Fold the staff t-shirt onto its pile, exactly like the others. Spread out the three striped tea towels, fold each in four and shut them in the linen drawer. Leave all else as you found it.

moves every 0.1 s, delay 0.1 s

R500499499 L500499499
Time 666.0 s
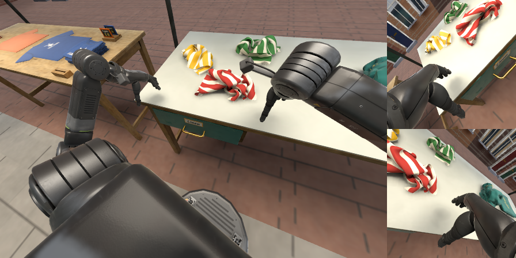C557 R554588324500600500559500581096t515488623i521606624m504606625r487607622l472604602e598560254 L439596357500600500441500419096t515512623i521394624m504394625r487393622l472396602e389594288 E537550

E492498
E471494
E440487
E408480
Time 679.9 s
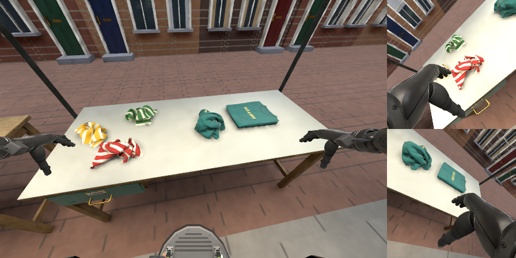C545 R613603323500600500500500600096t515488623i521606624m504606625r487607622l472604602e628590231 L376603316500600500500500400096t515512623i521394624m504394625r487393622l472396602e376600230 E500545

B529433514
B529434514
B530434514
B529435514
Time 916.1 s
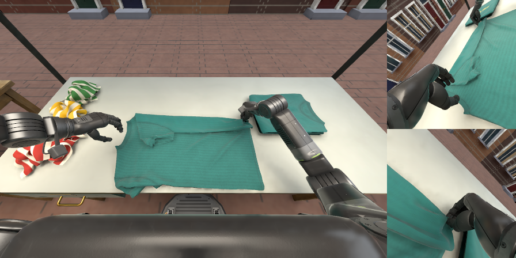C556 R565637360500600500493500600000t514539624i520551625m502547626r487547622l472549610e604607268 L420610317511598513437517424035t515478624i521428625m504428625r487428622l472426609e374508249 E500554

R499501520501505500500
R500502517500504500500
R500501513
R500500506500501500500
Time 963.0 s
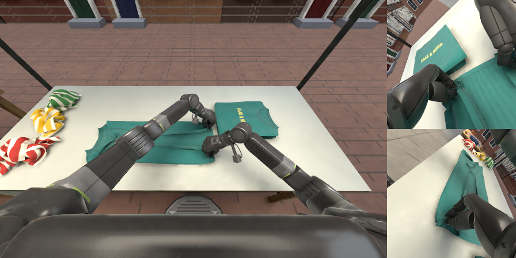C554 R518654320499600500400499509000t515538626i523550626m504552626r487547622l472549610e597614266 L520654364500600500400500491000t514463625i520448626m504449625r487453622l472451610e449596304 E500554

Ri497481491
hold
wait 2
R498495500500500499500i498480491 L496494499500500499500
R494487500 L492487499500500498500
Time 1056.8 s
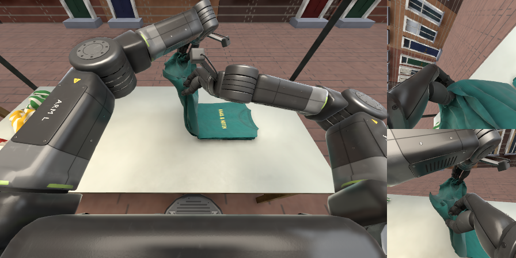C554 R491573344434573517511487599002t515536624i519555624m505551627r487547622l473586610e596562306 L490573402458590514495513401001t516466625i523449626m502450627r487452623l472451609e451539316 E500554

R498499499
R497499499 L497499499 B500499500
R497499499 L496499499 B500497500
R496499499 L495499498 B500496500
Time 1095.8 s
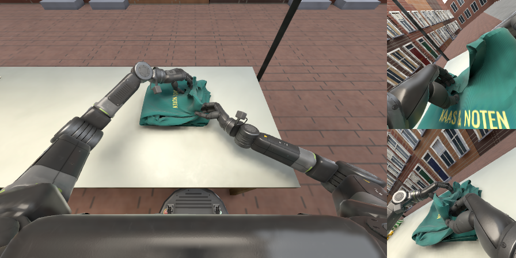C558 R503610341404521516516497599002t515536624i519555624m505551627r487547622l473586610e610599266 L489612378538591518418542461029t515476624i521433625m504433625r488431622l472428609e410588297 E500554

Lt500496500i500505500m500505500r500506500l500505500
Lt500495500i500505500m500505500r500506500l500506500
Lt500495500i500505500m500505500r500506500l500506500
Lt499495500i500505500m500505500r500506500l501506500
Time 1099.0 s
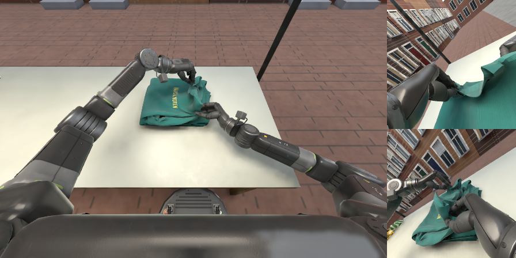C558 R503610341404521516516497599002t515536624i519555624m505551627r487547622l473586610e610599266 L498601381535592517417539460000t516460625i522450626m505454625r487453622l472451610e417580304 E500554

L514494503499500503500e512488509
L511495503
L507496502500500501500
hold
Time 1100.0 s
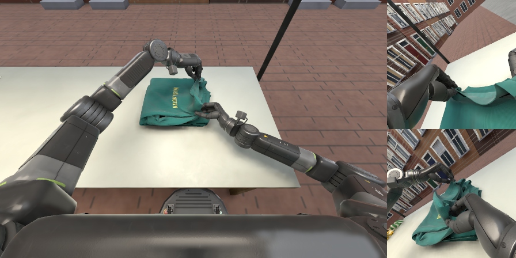C558 R503610341404521516516497599002t515536624i519555624m505551627r487547622l473586610e610599266 L503599382531594515415534460000t516460625i522450626m505454625r487453622l472451610e421576307 E500554

L513501502498502504500
L515502502498502505500
L516503502498502506500
L516505502498502506500
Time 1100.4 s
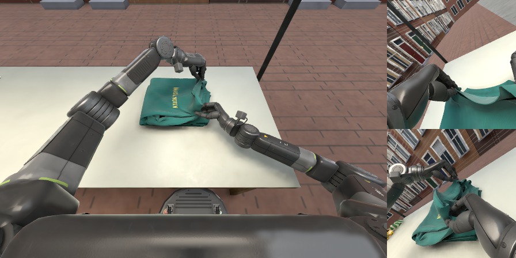C558 R503610341404521516516497599002t515536624i519555624m505551627r487547622l473586610e610599266 L508600383526596512413529461000t516460625i522450626m505454625r487453622l472451610e428574309 E500554

L515505502498502505500
L514506502498502505500
L513506502499502504500
L513508502499501504500
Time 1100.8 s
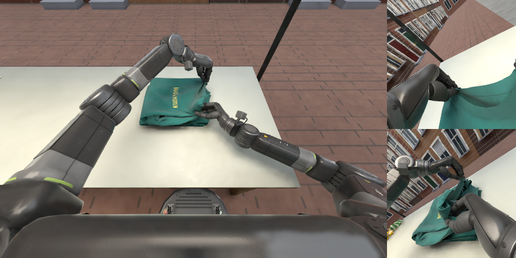C558 R503610341404521516516497599002t515536624i519555624m505551627r487547622l473586610e610599266 L514603385519598508409520463000t516460625i522450626m505454625r487453622l472451610e438570312 E500554

L512510502499501504500
L512510502499501504500
L511512501499501504500
L511512501499501504500e527488500
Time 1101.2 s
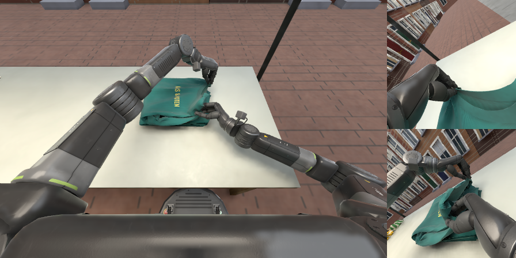C558 R503610341404521516516497599002t515536624i519555624m505551627r487547622l473586610e610599266 L520608386513599505408514464000t516460625i522450626m505454625r487453622l472451610e451567312 E500554

L508510501499501503500e524487500
L505506501500500502500
L502504500500500501500
hold
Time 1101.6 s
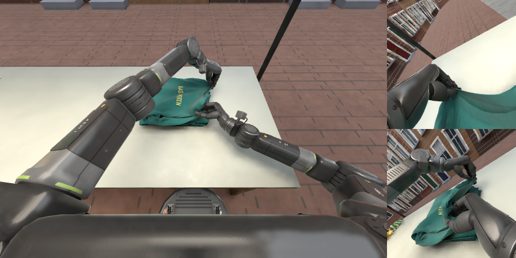C558 R503610341404521517516497599002t515536624i519555624m505551627r487547622l473586610e610599266 L523612387508600503407509465000t516460625i522450626m505453625r487453622l472451610e458563312 E500554

hold
hold
R499499499
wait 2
R499499498
R500499496 L497500499
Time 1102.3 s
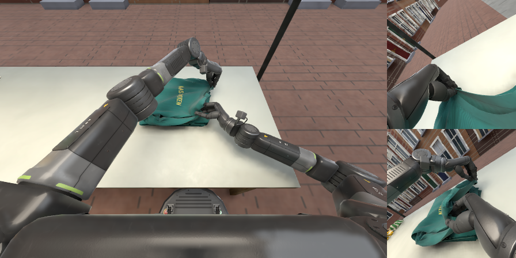C558 R503610341404521516516497599002t515536624i519555624m505551627r487547622l473586610e610599266 L523612387508600503407509465000t516460625i522450626m505453625r487453622l472451610e458563312 E500554

R500499494e499507492 L496501499
R500500493e499508490 L496502499e499497501
R500500493e500505492 L496502499
R501499493501500500500e501501494 L496500500
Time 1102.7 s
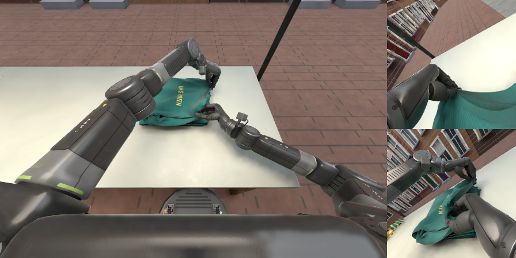C558 R503610339404521517516497599002t516536624i519555624m505551627r487547622l473586610e610601264 L522613387508600503407509465000t516460625i522450626m505453625r487453622l472451610e457563312 E500554

R500500494e501501496 L496502499
R500499496e501501497
R500500497e501501499 L498500499
Re501500500
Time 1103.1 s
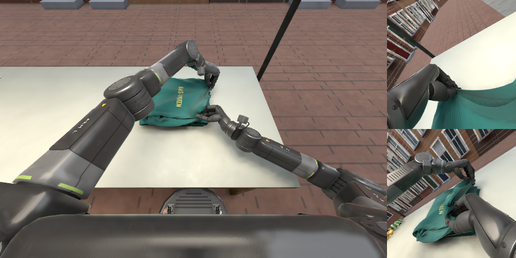C558 R504610337404521517517496599002t516536624i519555624m505551627r487547622l473586610e611602261 L521614387508600503407509465000t516460625i522450626m505453625r487453622l472451610e456563312 E500554

hold
hold
R499498497
R499499496t502521491i501493497m500494496r499505500l500497500
R500499496t500503498i502505500m499508498r499513501l500494500
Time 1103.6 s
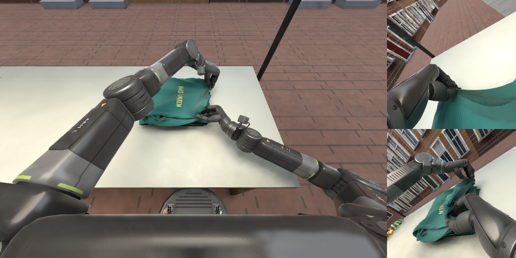C558 R504610337404521517517496599002t516537624i519556624m505551627r487548622l473585610e611602261 L521614387508600503407509465000t516460625i522450626m505453625r487453622l472451610e456563312 E500554

R500499496t499487500i501514501m499517499r499522501l499492500
R500498496t498483501i501514501r500519500l500495500
R501499496t498484502i500511501m500513500r500510499l500497500
R501499497t499493500i500504500r501505499l501496500
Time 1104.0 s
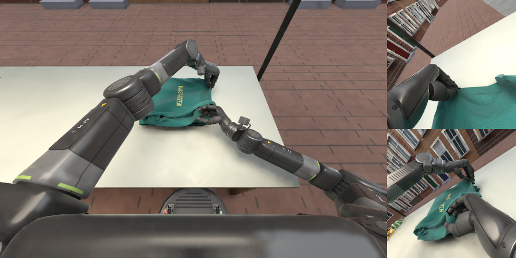C558 R504610335404520517516496599029t515525624i521570625m504567626r487569622l472578610e611601260 L521614387508600503407509465000t516460625i522450626m505453625r487453622l472451610e456563312 E500554

R500499497t500498500
R500499497
R501500496
R501499496t500501500
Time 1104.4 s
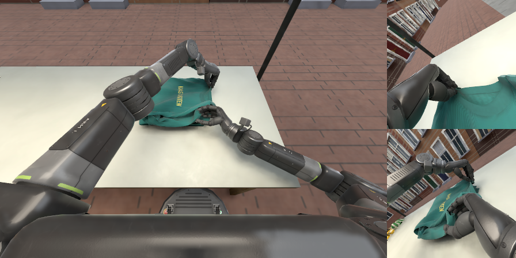C558 R505610334404521517516496599036t515521624i521572625m504572625r487572622l473574610e612601259 L521614387508600503407509465000t516460625i522450626m505453625r487453622l472451610e456563312 E500554

R500499497
R500498497
R500499497
R500499497
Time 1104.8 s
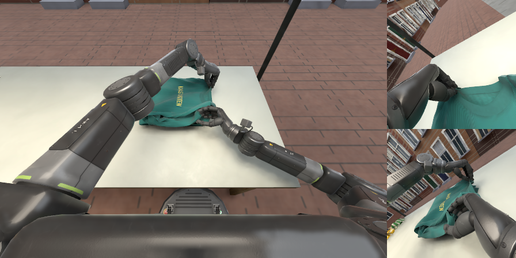C558 R506610333404521517516496599035t515522624i521572625m504572625r487572622l473574610e612601258 L521614387508600503407509465000t516460625i522450626m505453625r487453622l472451610e456563312 E500554

hold
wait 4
R498499499
hold
hold
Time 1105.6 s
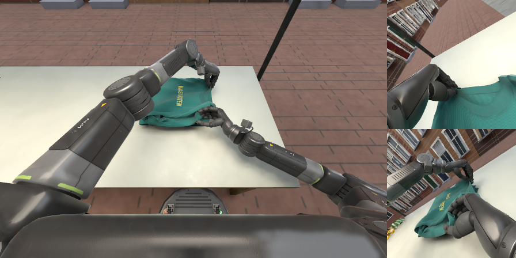C558 R506610333404520517516496599035t515522624i521572625m504572625r487572622l473574610e612601258 L521614387508600503407509465000t516460625i522450626m505453625r487453622l472451610e456563312 E500554

R499499500
hold
hold
R505499498
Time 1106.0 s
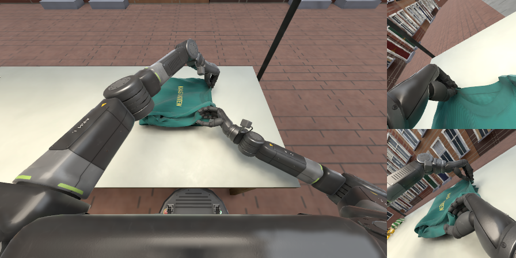C558 R505610333404521517516496599035t515522624i521572625m504572625r487572622l473574610e612602258 L521614387508600503407509465000t516460625i522450626m505453625r487453622l472451610e456563312 E500554

R512499497
R519498497
R523498497
R523498496
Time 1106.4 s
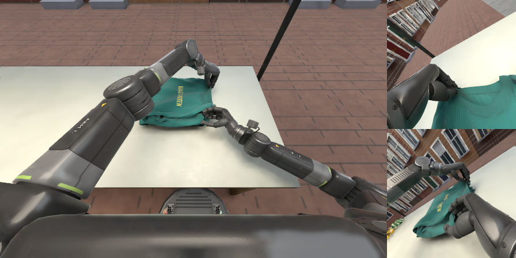C558 R512610332404521517516496599035t515522624i521572625m504572625r487572622l473574610e615599255 L521614387508600503407509465000t516460625i522450626m505453625r487453622l472451610e456563312 E500554

R523497496
R523495496500500497500 L498499499
R522494496500500494500
R521491495500500491500
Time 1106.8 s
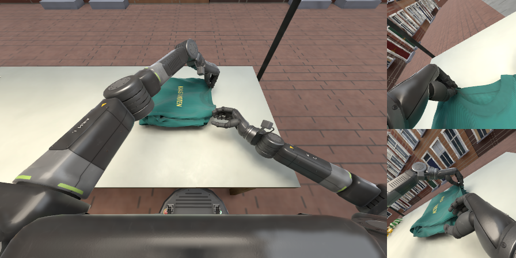C558 R522609331404523517516496599035t515522624i521572625m504572625r487572622l473574610e621594249 L521614387508600503407509465000t516460625i522450626m505453625r487453622l472451610e456563312 E500554

R522490495500500490500
R521487495500500490500
R520486495500500490500
R520484495501500490500
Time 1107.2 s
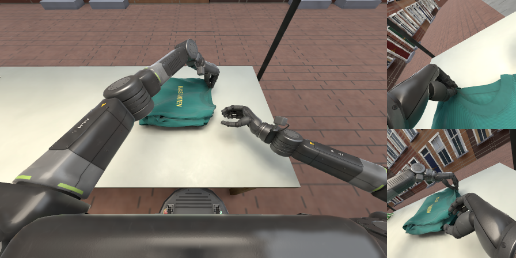C558 R531605329408536517516494599035t515522624i521572625m504572625r487572622l473574610e629579248 L521614387508600503407509465000t516460625i522450626m505453625r487453622l472451610e456563312 E500554

R519484495500499490500
R515485496500499492500
R511488497500500494500
R505494497
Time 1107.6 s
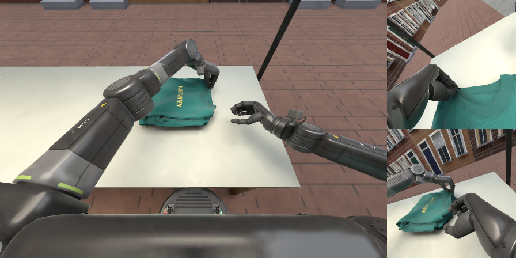C558 R539600328413547517514492599035t515522624i521572625m504572625r487572622l473574610e634564246 L521614387508600503407509465000t516460625i522450626m505453625r487453622l472451610e456563312 E500554

hold
R499499499
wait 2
L500498499t503470486i497517492m500506496r500498500l500499500
L501498499t501488494i498503498m499494499r500493500l499493500
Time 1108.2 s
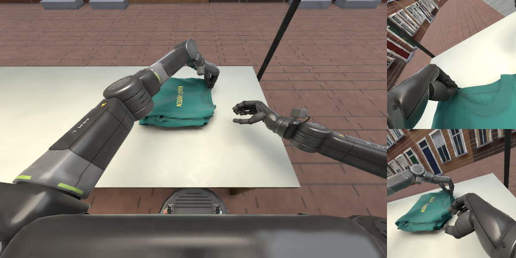C558 R540599328414549517514492599035t515522624i521572625m504572625r487572622l473574610e634561245 L521614387508600503407509465000t516460625i522450626m505453625r487453622l472451610e456563312 E500554

L502497499t500509499i499488500m499485501r499483500l499481501
L502497499t500517500i500484500m500482501r500481501l500483500
L501498499500500499500t501519501i500483499m501486500r501488500
L501498499t500511500i500490499m500490499r501492499l501493499
